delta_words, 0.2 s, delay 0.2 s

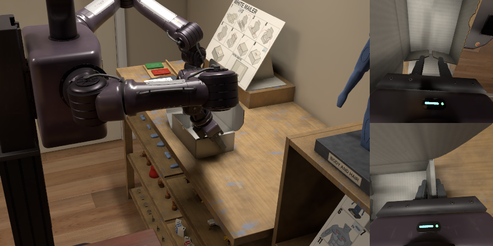R 127 794 1324, 48 84 23, 41 1 -91, 22. L 31 751 1484, -3 100 -2, -91 -3 -41, 35. Base. Camera 829, 1 48 88, 100 -1 0

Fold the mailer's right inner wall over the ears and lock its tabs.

R down 1 away 2 tipnear 1 close 13 L right 2 away 1 tipaway 0 open 1 B500500500
